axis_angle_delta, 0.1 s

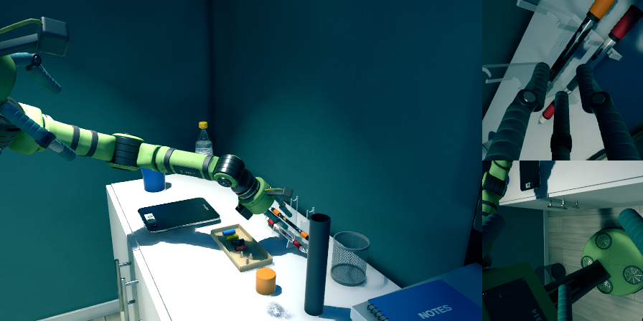R 444 -27 1230, -3 73 -68, 91 -26 -32, 102. L 592 587 845, 49 49 -72, 36 -87 -35, 29. Camera 818 -380 1355, -32 89 -33, 94 34 0

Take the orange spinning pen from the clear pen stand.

right position: 0.0 0.0 0.0
left position: 1.0 1.0 -1.5; rotation: 0.52 -0.78 -0.34 0.2
